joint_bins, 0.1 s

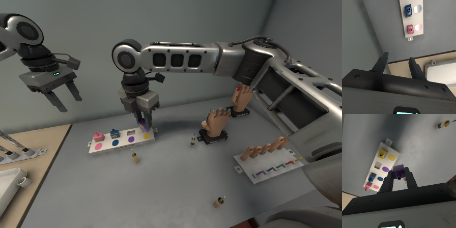R joints 99 17 -89 94 99 -93 -56, 414 -11 130, -1 0 -100, -72 -69 1, 30. L joints 96 35 -80 71 90 -104 100, 540 229 172, 0 0 -100, -90 44 0, 56. Torso joints 305. Base. Head -16 41. Camera 121 -23 407, 73 -21 -65, -27 -96 0

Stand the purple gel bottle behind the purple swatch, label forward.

122 115 127 107 121 130 85 1 128 128 128 128 128 128 128 130 128 128 128 128 128 128
